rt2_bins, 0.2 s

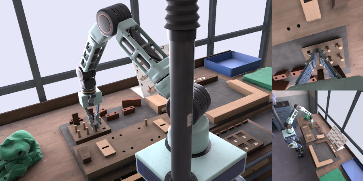R 539 112 68, 0 0 -100, 10 100 0, 11. Base. Camera -449 490 731, 76 -49 -43, -56 -82 -7

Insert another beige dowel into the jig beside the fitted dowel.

0 128 128 141 128 128 128 255 128 128 128
